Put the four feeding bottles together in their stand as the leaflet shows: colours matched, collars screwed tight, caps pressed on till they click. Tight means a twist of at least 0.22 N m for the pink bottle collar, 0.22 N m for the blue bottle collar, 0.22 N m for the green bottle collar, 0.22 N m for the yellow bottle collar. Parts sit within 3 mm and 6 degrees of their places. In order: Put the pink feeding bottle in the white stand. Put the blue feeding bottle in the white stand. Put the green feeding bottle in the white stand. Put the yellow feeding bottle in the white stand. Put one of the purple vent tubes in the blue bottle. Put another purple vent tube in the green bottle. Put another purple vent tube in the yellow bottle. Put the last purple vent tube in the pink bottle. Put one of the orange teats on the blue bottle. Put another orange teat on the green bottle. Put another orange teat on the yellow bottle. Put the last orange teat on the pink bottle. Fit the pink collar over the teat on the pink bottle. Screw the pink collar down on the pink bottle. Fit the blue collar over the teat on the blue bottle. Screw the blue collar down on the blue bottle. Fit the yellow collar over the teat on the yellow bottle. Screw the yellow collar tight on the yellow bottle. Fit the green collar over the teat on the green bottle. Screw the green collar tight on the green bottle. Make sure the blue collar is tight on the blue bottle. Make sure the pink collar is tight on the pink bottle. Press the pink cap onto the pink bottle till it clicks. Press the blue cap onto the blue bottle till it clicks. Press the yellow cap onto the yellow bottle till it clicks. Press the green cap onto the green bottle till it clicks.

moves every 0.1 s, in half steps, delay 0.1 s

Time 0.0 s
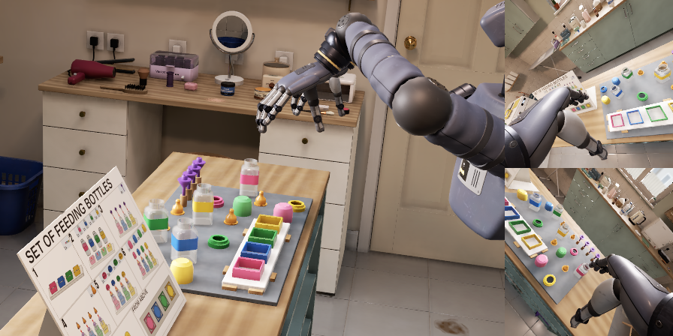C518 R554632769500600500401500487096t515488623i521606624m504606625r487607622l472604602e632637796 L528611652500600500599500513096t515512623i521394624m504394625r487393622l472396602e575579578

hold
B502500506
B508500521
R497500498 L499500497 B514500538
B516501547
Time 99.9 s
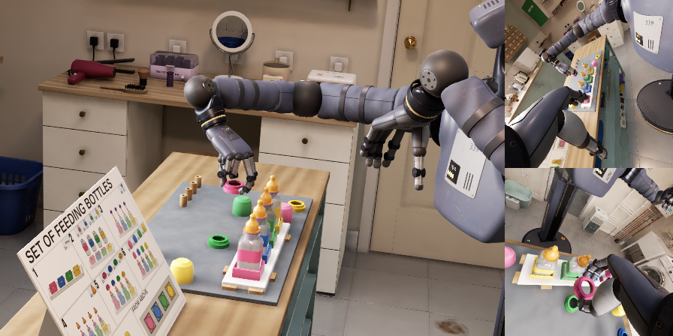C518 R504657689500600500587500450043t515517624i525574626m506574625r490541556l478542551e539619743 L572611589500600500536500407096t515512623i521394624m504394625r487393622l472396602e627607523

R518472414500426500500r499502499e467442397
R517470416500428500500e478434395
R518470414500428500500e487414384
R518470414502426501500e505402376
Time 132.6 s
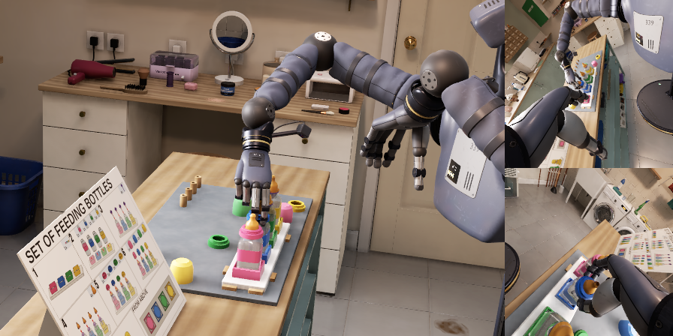C518 R516666667500600500486500401043t515517624i524574625m506574625r490542556l478541551e551587757 L572611589500600500536500407096t515512623i521394624m504394625r487393622l472396602e627607523

R501502503502550501500e515420462
R501502503500544500500e510452473
R501502503500542500500e504482491
R501502503500542500500e498506503
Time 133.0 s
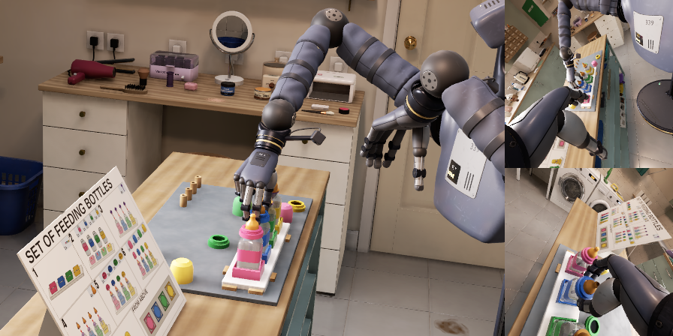C518 R516666667500600500450500413043t515517624i524574625m506574625r490543556l478541551e554576752 L572611588500600500536500407096t515512623i521394624m504394625r487393622l472396602e627607523

R499504502501550498500e488538514
R500502500501566498500e479564517
R499502502502580501500e470566502
R498502503501592503500
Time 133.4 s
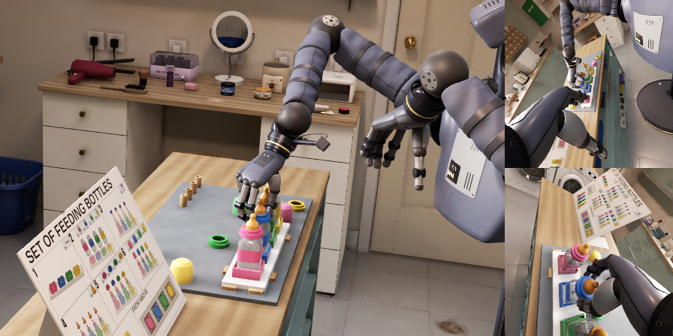C518 R517666667501600500419501442043t515517624i524574625m506574625r490542556l478541551e550587754 L572611589500600500536500407096t515512623i521394624m504394625r487393622l472396602e627607523

R499502502499600502500
R500502500500602500500e459490409
R500502500501602498500
R500502500503602499500e468498400
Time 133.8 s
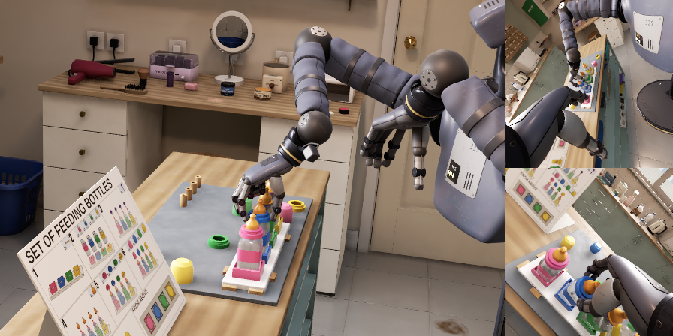C518 R516666667500600499401500512043t516517624i524574625m506574625r490543556l478541551e542586737 L572611589499600500536500407096t515512623i521394624m504394625r487393622l472396602e627607523

R502502501502602501500e475500407
R502500501500602500500e484498415
R502500501501598498500
R502500501501578498500e491512448
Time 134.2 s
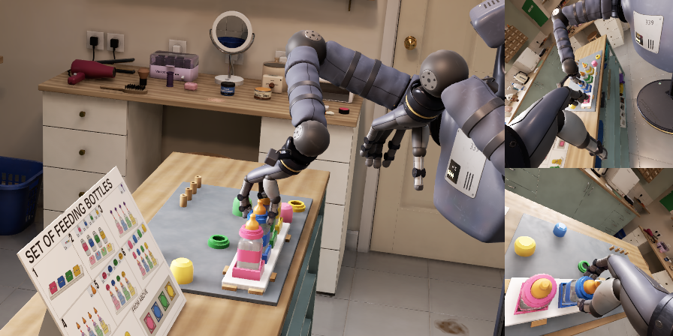C518 R516666667499600499437500578042t512517624i525573625m506575626r490543556l478541551e537587720 L572611589500600500536500407096t515512623i521394624m504394625r487393622l472396602e627607523

R502500501501552498500
R503500502500528500500t510521496m500488496
hold
Rt513521496i497491498
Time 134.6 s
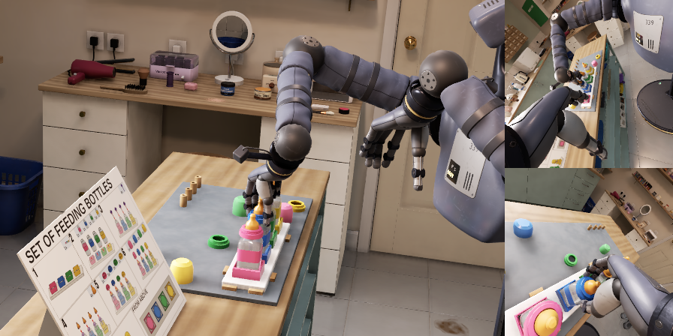C518 R516666667499600500465500594042t508517624i525573625m507575626r490543556l478541551e537588716 L572611589500600500536500407096t515512623i521394624m504394625r487393622l472396602e627607523

Rt514521496
R500500500500508500500
R500500500500536500500t515522496i497490498e500498481
R500500500500560500500e502492468
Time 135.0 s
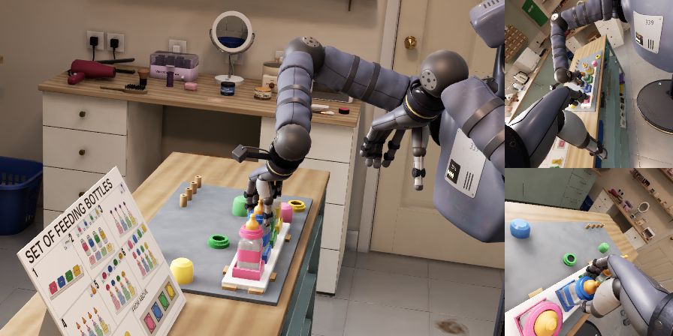C518 R517666667500600500476500597042t510517624i525573625m507574625r490543556l478541551e537588714 L572611589500600500536500407096t515512623i521394624m504394625r487393622l472396602e627607523

R498500499500544500500
R496500499500518500500t515522496i497488498m499493499
hold
hold
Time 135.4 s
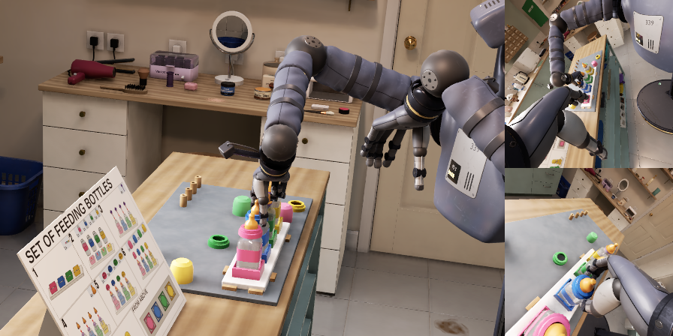C518 R517666667500600500494500600039t512519624i524575626m506570625r490543556l478541551e537587712 L572611589499600500536500407096t515512623i521394624m504394625r487393622l472396602e627607523

hold
Rt513520496i498486497m500496499
Rt511519496
Rt505509499i499493499m500498500
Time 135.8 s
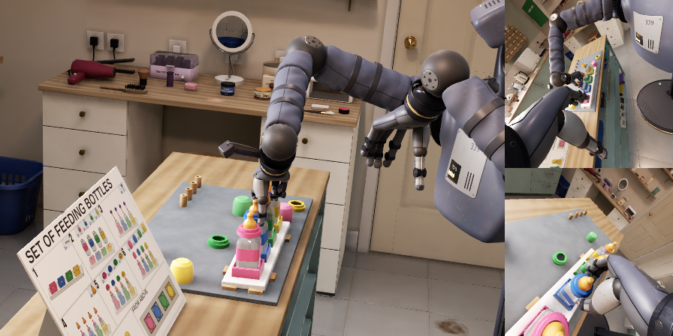C518 R517666667500600500495500600039t516518624i523575626m506569625r490543556l478541551e537587712 L572611589499600500536500407096t515512623i521394624m504394625r487393622l472396602e627607523

R494504501500498500500t498500500i501500500m500501500
R494504501500488500500t498499500i500502500m500502500
R496502499500476500500t499498500i500503500m500503500
R497500501500456500500t500497500i500504500m500504500
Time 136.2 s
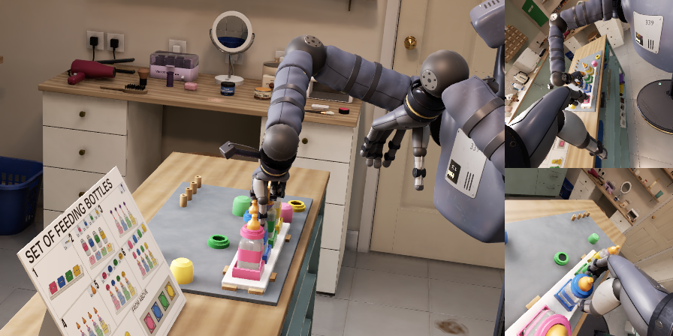C518 R517666667500600500485500599043t514516624i523578626m506571625r490543556l478541551e537587713 L572611589500600500536500407096t515512623i521394624m504394625r487393622l472396602e627607523

R500498500502434501500t501494500i500506500m500510500r500499502l500499502e508478520
R500498500502422501500t501496500i500503500r500497503l501497503
R500498500500420500500r500498506l501498505
R499500502500420500500r500499504e512484551
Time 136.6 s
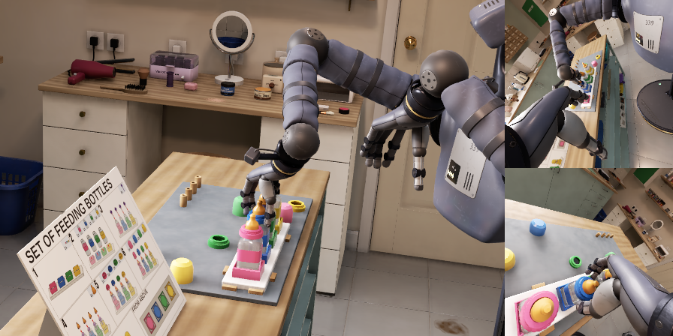C518 R517666667500600500435500576055t514512624i523582626m506581625r490540560l479539555e539583719 L572611589500600500536500407096t515512623i521394624m504394625r487393622l472396602e627607523

R499500502500418500500l500499503
R502500501500418500500r500500502l500500502
R502500501500420500500t500501500m501500501r500500504l500500503e519498570
R500500500500434500500t500505500i501496500m501496501
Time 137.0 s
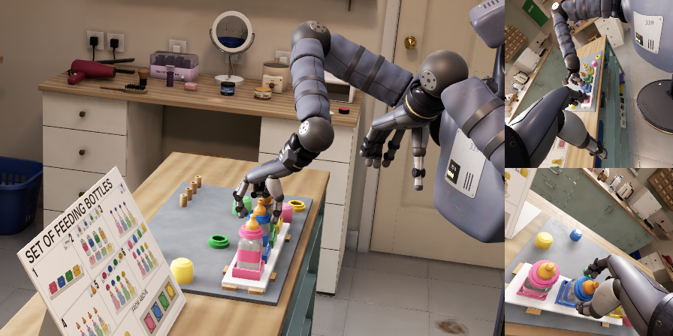C518 R516666667500600500403499524055t515512624i523582626m506581625r490540564l478539558e542581734 L572611589500600500536500407096t515512623i521394624m504394625r487393622l472396602e627607523

R500500500500456500500e508524553
R500500500500478500500t500505500i500495500m500494500
Rt500504500i500494500m500494500
Rt500499500i500494500m500494500
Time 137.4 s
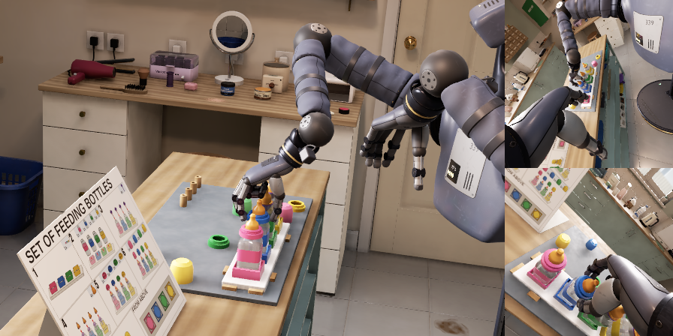C518 R516666667499600500400499503046t515516625i524577626m506576626r490540566l478539560e544584741 L572611589500600500536500407096t515512623i521394624m504394625r487393622l472396602e627607523

Rt500501499i500498499m500499499
Rt501511498i499497499m500497498r500500499l500501499
Rt502520497i499494499m500494498r500500497l501500497
Rt502522496i499491498m499491497l501501497
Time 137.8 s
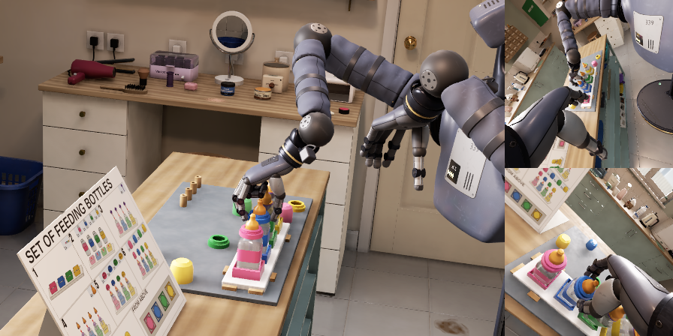C518 R516666667499600500400499503044t515517624i524576625m507575625r490540565l479539558e544584741 L572611589500600500536500407096t515512623i521394624m504394625r487393622l472396602e627607523

Ri499490498r500500497
Rt501520496i499488498m500489497r500500497l501500498
Rr500500497l500500498
Rr500500497l500500498
hold
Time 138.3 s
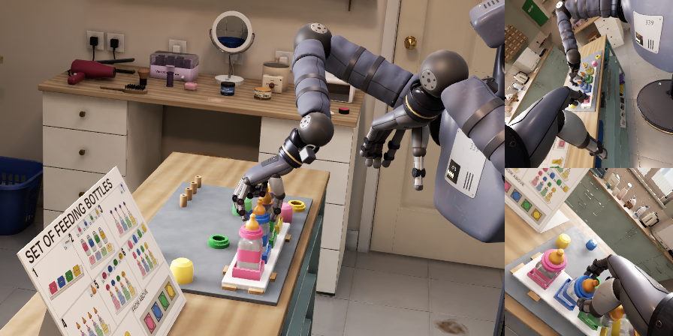C518 R516666667499600500400499503043t515517624i524575625m506574625r490540561l479540555e544584741 L572611589500600500536500407096t515512623i521394624m504394625r487393622l472396602e627607523

R500500500500514500500t501521496r500501497l500501498
R500500500500540500500
R501502498498556499500
R501502498500560500500t503521496i498490498r500501499l500501498
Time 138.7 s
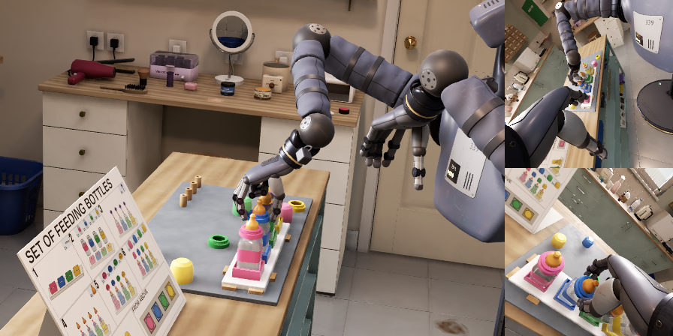C518 R516666667500600500403500523042t512517624i525574625m507574625r490541558l479541553e541585734 L572611589500600500536500407096t515512623i521394624m504394625r487393622l472396602e627607523

R502500501500544500500t508521496
R502500501500520500500t512521496r500501499
hold
Rt515521496r499501499
